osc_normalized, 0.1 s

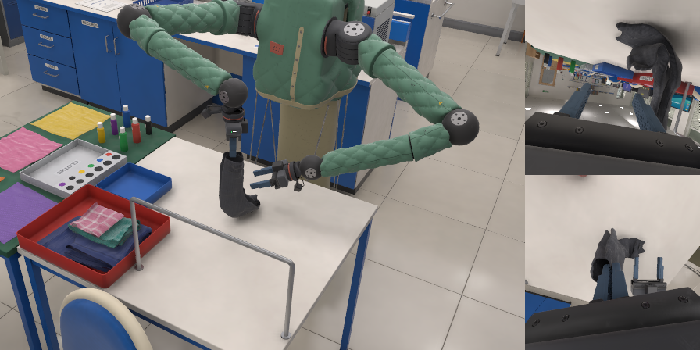R 730 111 284, 1 1 -100, -82 -57 -1, 3. L 593 124 104, 34 -87 -36, 93 37 -1, 69. Base. Camera 2056 918 1242, -74 -39 -56, -49 87 4

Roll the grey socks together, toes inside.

[-0.028, -0.059, 0.099, 0.006, 0.001, -0.024, 1.00, 0.000, 0.000, 0.000, 0.000, 0.000, 0.000, -0.26, 0.000, 0.000, 0.000]
